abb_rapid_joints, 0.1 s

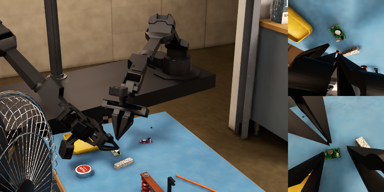R joints 28 33 97 64 40 77, 468 -122 42, 8 70 -71, 99 -12 -1, 44. L joints 53 53 50 7 38 -9, 462 -98 64, 31 -55 -78, 85 52 -2, 3. Camera 1478 -709 698, -75 53 -39, 58 82 0
T_ROB_R: MoveAbsJ [27.7,32.8,97.5,64.1,40.4,77.1], vmax, fine, tool0;
T_ROB_R: g_MoveTo 43.9;
T_ROB_L: MoveAbsJ [53.4,53.3,50.0,6.8,38.0,-8.6], vmax, fine, tool0;
T_ROB_L: g_MoveTo 3.4;

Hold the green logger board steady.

T_ROB_R: MoveAbsJ [27.6,33.2,97.2,64.9,41.0,75.8], vmax, fine, tool0;
T_ROB_R: g_MoveTo 43.8;
T_ROB_L: MoveAbsJ [53.5,54.1,48.8,6.5,38.5,-8.3], vmax, fine, tool0;
T_ROB_L: g_MoveTo 0.0;
